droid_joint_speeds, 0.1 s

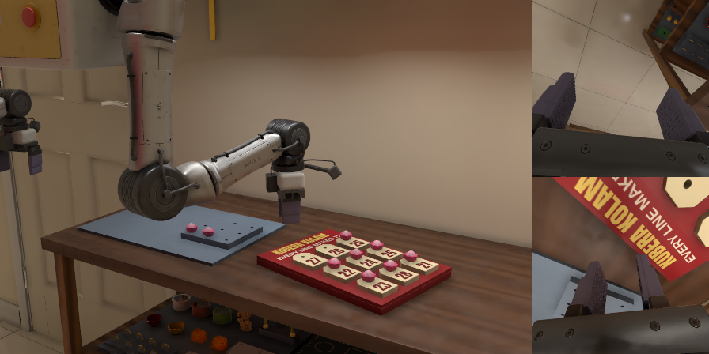R joints -13 1 21 117 5 -104 32, 293 -362 82, 2 -2 -100, -77 -63 0, 36. L joints -37 19 22 131 28 -98 10, 180 399 118, 0 0 -100, 22 -98 0, 94. Torso joints 491. Camera -797 -981 499, 82 51 -26, 53 -85 -1

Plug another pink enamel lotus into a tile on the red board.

[-0.28, -0.51, -0.27, 0.35, -0.44, 0.06, 0.43, 0.61, -0.01, 0.00, 0.00, 0.00, 0.00, 0.00, 0.00, 0.00, 0.000]
